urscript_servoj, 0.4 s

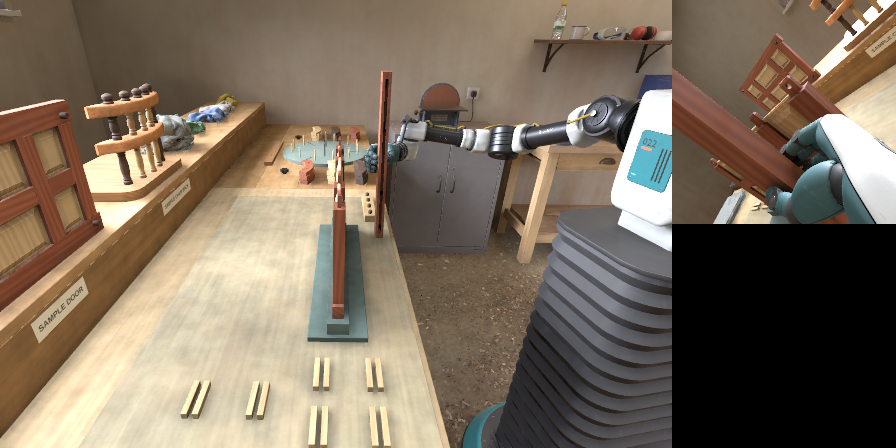R joints 17 65 71 149 -60 5, 507 -435 275, 19 98 0, 98 -19 5, 19, tips 16 30 124, 20 64 125, 4 64 125, -12 63 121, -27 64 109. Torso joints 402. Base. Camera 837 611 598, -16 -88 -44, -98 18 1
servoj([0.2939, 1.1280, 1.2338, 2.5932, -1.0443, 0.0831])
rq_move(205)
set_thumb([0.016, 0.030, 0.124])
set_index([0.020, 0.064, 0.125])
set_middle([0.004, 0.064, 0.125])
set_ring([-0.012, 0.063, 0.121])
set_little([-0.027, 0.064, 0.109])
set_torso([0.402])
set_base([0.000, 0.000, 0.0000])

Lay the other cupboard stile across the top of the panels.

servoj([0.3796, 1.1425, 1.3350, 2.3411, -1.1405, 0.1811])
rq_move(244)
set_thumb([0.017, 0.046, 0.119])
set_index([0.020, 0.054, 0.122])
set_middle([0.005, 0.059, 0.123])
set_ring([-0.012, 0.060, 0.121])
set_base([0.000, 0.000, -0.0001])
